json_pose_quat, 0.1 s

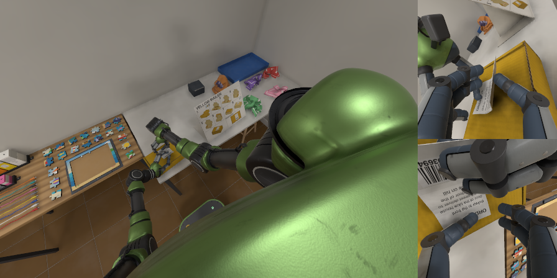R 615 -21 100, 2 50 -87, 3 87 50, 29, tips 0 -23 145, 12 24 147, -12 24 146. L 541 -43 116, 52 -83 -19, -56 -17 -81, 14, tips 0 17 145, 12 -14 146, -12 -14 146. Base. Camera 86 -39 948, 41 -30 -86, -59 -80 0
{"right": {"position": [0.615, -0.021, 0.100], "rotation": [0.008, 0.016, 0.966, 0.259], "gripper": 0.029, "thumb": [0.000, -0.023, 0.145], "index": [0.012, 0.024, 0.147], "middle": [-0.012, 0.024, 0.146]}, "left": {"position": [0.541, -0.043, 0.116], "rotation": [0.011, 0.424, -0.646, 0.635], "gripper": 0.014, "thumb": [0.000, 0.017, 0.145], "index": [0.012, -0.014, 0.146], "middle": [-0.012, -0.014, 0.146]}, "base": [0.000, 0.000, 0.000]}

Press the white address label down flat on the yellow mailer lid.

{"right": {"position": [0.613, -0.021, 0.094], "rotation": [0.005, 0.016, 0.965, 0.260], "gripper": 0.043, "thumb": [0.000, -0.036, 0.148]}, "left": {"position": [0.542, -0.043, 0.116], "gripper": 0.018, "thumb": [0.000, 0.021, 0.146], "middle": [-0.012, -0.015, 0.147]}}
